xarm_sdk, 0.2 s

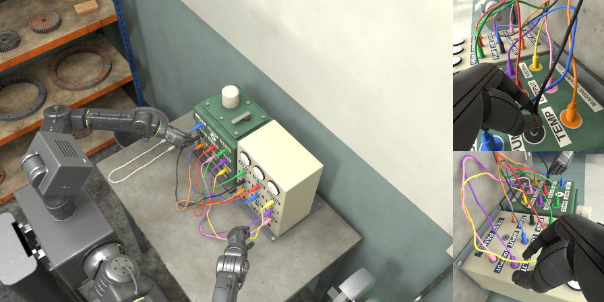R 458 -265 207, 72 -9 -69, 14 99 1, 9, tips 13 24 105, 12 55 106, 5 36 62, -8 34 55, -18 33 50. L 555 204 142, 80 -2 -60, 2 100 0, 0, tips 12 -30 105, 14 -45 106, 5 -37 57, -8 -34 51, -18 -34 46. Base. Camera 72 -688 1464, 34 47 -81, 80 -60 -1
right.set_servo_cartesian([458.2, -264.9, 207.4, 179.4, 46.3, 171.8])
right.set_gripper_position(96)
right.move_thumb(12.5, 24.0, 104.7)
right.move_index(12.5, 55.1, 105.5)
right.move_middle(5.3, 36.1, 62.3)
right.move_ring(-8.1, 33.6, 55.1)
right.move_little(-18.1, 32.6, 49.9)
left.set_servo_cartesian([555.5, 203.7, 142.3, 179.7, 53.5, 178.4])
left.set_gripper_position(0)
left.move_thumb(11.8, -29.8, 105.1)
left.move_index(13.6, -45.2, 106.0)
left.move_middle(5.5, -36.9, 56.7)
left.move_ring(-8.2, -34.4, 50.8)
left.move_little(-18.3, -33.8, 45.6)
base.move(0.0, 0.0, 0.0)

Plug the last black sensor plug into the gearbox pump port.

right.set_servo_cartesian([458.3, -265.0, 207.3, 179.4, 46.2, 171.7])
right.set_gripper_position(95)
right.move_thumb(12.6, 23.6, 104.6)
right.move_index(12.3, 55.4, 105.8)
right.move_middle(5.2, 36.2, 62.4)
right.move_ring(-8.1, 33.6, 55.0)
right.move_little(-17.9, 32.6, 50.0)
left.set_servo_cartesian([559.6, 203.5, 142.6, 179.7, 53.5, 178.5])
left.move_thumb(12.9, -38.3, 102.8)
left.move_index(14.6, -37.1, 103.8)
left.move_middle(5.5, -36.9, 56.8)
left.move_ring(-8.2, -34.4, 50.5)
left.move_little(-18.2, -33.8, 45.6)
